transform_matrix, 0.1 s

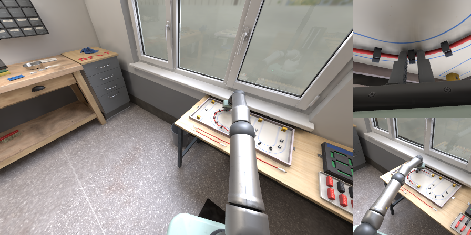R 878 -33 25, 46 9 -88, -18 98 0, 14. Base. Camera 13 170 658, 72 17 -67, 23 -97 0
matrix: -0.869 -0.177 0.462 0.878 -0.154 0.984 0.086 -0.033 -0.470 0.003 -0.883 0.025; gripper: 0.014
base: 0.000 0.000 0.000

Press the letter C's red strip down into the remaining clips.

matrix: -0.869 -0.177 0.462 0.878 -0.155 0.984 0.086 -0.033 -0.470 0.003 -0.883 0.024
